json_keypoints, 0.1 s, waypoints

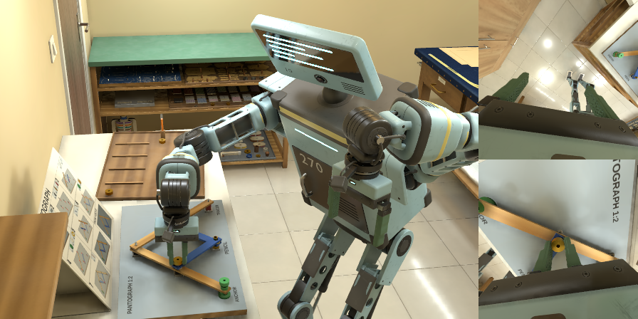R 580 -54 70, 0 -1 -100, 84 -54 0, 23. L 452 418 389, 0 0 -100, 0 -100 0, 110. Base. Camera 1245 1063 1067, -54 -70 -47, -79 61 1
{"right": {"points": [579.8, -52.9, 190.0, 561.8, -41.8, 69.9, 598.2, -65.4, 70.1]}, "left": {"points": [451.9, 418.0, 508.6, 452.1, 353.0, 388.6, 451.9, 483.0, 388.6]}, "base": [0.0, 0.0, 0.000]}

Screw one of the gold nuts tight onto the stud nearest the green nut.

{"right": {"points": [580.3, -52.7, 188.9, 578.5, -35.2, 68.9, 582.2, -70.3, 69.0]}, "left": {"points": [451.7, 418.2, 508.7, 451.7, 353.3, 388.7, 451.7, 483.3, 388.7]}, "base": [0.3, 0.1, 0.000]}
